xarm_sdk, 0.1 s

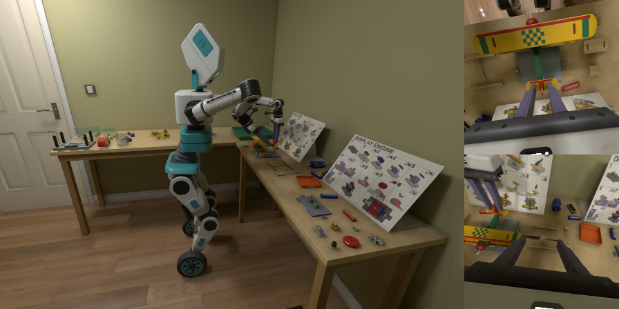R 466 -109 165, 70 6 -71, 9 -100 0, 83. L 598 104 108, 0 0 -100, -10 100 0, 30. Base. Camera 100 -1315 563, 12 92 -36, 99 -12 2
right.set_servo_cartesian([465.8, -108.7, 164.6, 179.9, -45.0, 5.2])
right.set_gripper_position(551)
left.set_servo_cartesian([597.8, 103.9, 107.6, -179.9, 0.1, -174.5])
left.set_gripper_position(201)
base.move(0.0, 0.0, 0.0)

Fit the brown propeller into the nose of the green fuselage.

right.set_servo_cartesian([463.6, -103.8, 162.6, 179.9, -45.0, 5.2])
right.set_gripper_position(511)
left.set_servo_cartesian([597.8, 103.9, 113.6, -179.9, 0.0, -174.5])
base.move(0.1, 0.0, 0.0)
